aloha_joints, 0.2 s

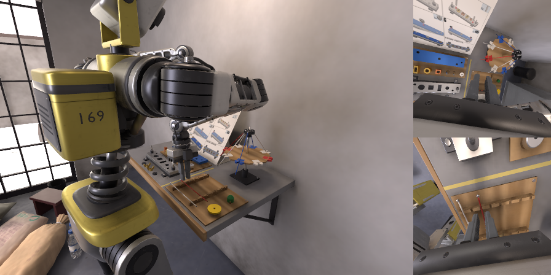R joints 86 -5 -118 102 -96 73 26, 270 34 48, -2 -17 -99, 99 -15 0, 14. L joints 105 48 -89 111 -79 74 56, 445 114 318, 21 -34 -92, -17 -94 31, 14. Torso joints 465. Base. Camera -196 -496 454, 70 64 -32, 68 -73 3
[1.831, 0.843, -1.561, 1.933, -1.372, 1.287, 0.973, 0.13, 1.501, -0.084, -2.055, 1.774, -1.668, 1.273, 0.461, 0.13, 0.465, 0.000, 0.000, 0.000]

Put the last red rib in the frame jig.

[1.831, 0.842, -1.561, 1.932, -1.373, 1.287, 0.973, 0.13, 1.472, -0.072, -2.093, 1.770, -1.706, 1.245, 0.464, 0.13, 0.465, 0.000, 0.000, 0.000]
